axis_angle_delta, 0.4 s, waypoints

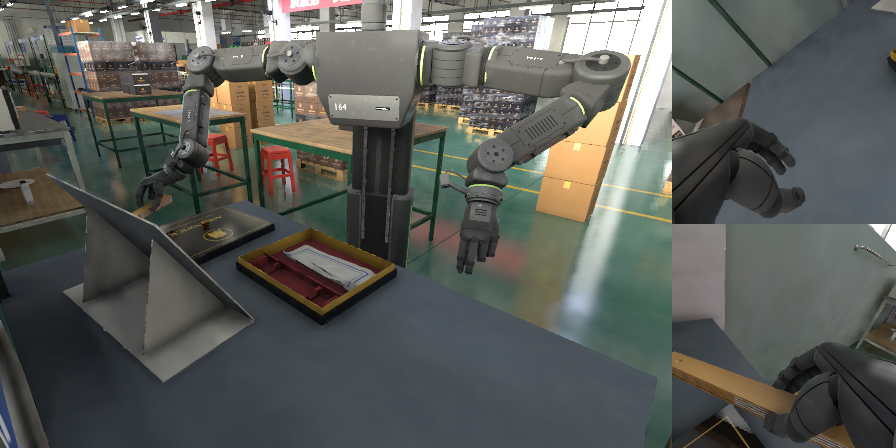R 374 -561 88, 48 -2 -88, 12 -99 8, 21, tips 12 22 105, 20 55 105, 5 55 105, -9 35 47, -18 35 43. L 444 309 123, 0 0 -100, -100 0 0, 22, tips 13 -22 105, 20 -56 106, 5 -57 105, -9 -34 55, -18 -33 50. Base. Camera 1098 301 478, -85 -33 -41, -36 93 0

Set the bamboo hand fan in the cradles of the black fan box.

right position: -1.6 11.1 -0.2; rotation: -0.01 0.01 1.00 17.2; gripper: 0.6; thumb: 0.2 1.0 -0.2; index: 0.0 -0.5 -0.1; middle: 0.0 -0.4 -0.1; ring: 0.1 -0.1 0.1; little: 0.0 0.0 0.0
left position: 0.0 -0.1 0.0; rotation: -0.18 -0.47 -0.87 0.1; gripper: 2.1; thumb: 0.0 0.0 0.0; middle: 0.0 0.1 0.0; ring: 0.0 0.0 0.0; little: 0.0 0.0 0.0
base: 0.0 0.0 0.0
